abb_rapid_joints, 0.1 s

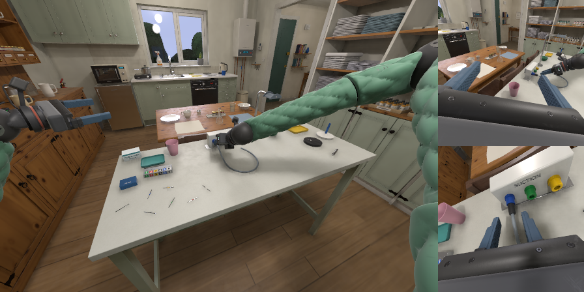R joints -55 137 45 125 -146 40 110, 780 -136 76, 74 29 -60, 19 -96 -23, 40. L joints 31 44 5 129 -101 60 -12, 687 296 308, 70 -71 -7, -71 -67 -20, 110. Torso joints 533. Camera 149 -15 463, 83 -15 -54, -18 -98 0
T_ROB_R: MoveAbsJ [-55.3,136.9,44.8,124.8,-145.7,40.3,110.2], vmax, fine, tool0;
T_ROB_R: g_MoveTo 39.9;
T_ROB_L: MoveAbsJ [31.3,43.8,4.6,129.4,-101.1,59.7,-12.3], vmax, fine, tool0;
T_ROB_L: g_MoveTo 110.0;
Set_torso [532.6];

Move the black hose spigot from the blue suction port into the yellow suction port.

T_ROB_R: MoveAbsJ [-58.2,138.3,45.7,121.9,-147.5,39.5,111.0], vmax, fine, tool0;
T_ROB_L: MoveAbsJ [31.2,43.8,4.7,129.4,-101.0,59.7,-12.3], vmax, fine, tool0;
